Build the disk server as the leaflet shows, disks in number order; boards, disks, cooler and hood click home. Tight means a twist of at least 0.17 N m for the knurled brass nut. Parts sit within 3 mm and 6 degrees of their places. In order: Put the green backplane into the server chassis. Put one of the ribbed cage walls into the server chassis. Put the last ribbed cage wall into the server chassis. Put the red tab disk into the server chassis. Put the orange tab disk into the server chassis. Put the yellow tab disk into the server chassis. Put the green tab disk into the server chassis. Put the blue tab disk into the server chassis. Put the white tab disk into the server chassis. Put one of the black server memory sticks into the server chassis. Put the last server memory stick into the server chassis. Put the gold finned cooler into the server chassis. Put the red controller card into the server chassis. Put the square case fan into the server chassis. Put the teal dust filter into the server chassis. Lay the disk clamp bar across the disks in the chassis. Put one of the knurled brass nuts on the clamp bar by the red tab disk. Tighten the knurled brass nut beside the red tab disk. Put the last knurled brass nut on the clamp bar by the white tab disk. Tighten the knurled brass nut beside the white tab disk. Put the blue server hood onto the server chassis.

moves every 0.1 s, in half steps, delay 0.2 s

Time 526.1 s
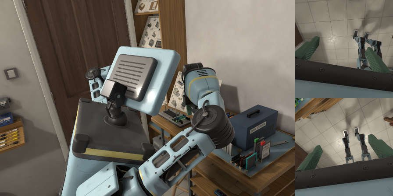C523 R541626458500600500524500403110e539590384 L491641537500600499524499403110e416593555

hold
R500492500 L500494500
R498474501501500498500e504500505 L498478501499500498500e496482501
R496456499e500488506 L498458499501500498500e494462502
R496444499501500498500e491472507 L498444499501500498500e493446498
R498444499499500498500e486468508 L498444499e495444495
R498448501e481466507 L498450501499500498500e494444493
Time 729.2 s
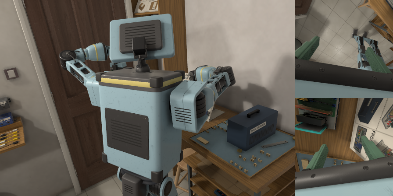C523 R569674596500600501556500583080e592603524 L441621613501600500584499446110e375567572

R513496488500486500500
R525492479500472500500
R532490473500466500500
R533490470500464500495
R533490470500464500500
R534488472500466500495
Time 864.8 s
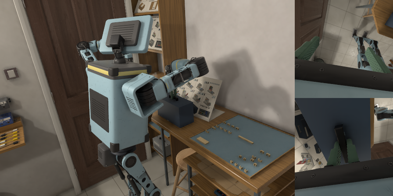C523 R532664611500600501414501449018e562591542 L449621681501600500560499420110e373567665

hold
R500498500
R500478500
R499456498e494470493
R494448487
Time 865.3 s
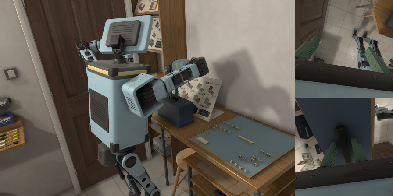C523 R533663611500600501414501449035e562590541 L449621681501600499561499420110e373567666

R487446475
R474448451
R464444431499500498509
R457444420
R457444419498500501540
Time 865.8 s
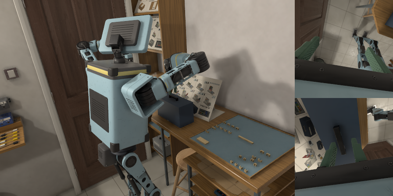C523 R529650605500600501414501449035e562582536 L449621682500600499561499420110e373567665

R462452430498500501535
R470462444e498468461
R483478467
hold
hold
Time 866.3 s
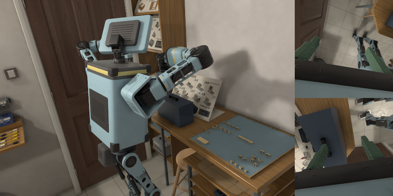C523 R519636585501600502414502449079e563573523 L449621681501600499561499420110e373567665

hold
R510512520
R522522544
R532532562
R534538571501500502484
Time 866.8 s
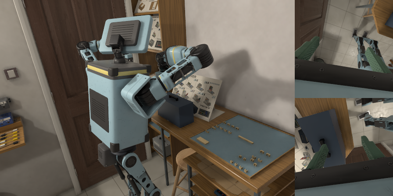C523 R519636586501600501414501449079e563572523 L449621681501600500561499420110e373567666

R537540575
R537538575500500500461
R532532564
R525526551
R514514529
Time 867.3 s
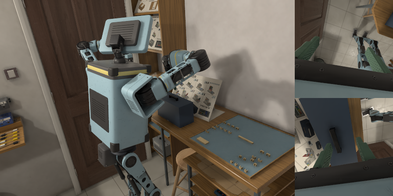C523 R528646604500600500414500449050e562581536 L449621681500600500561499420110e373567665

hold
hold
hold
R500522500e499502502
R500544500
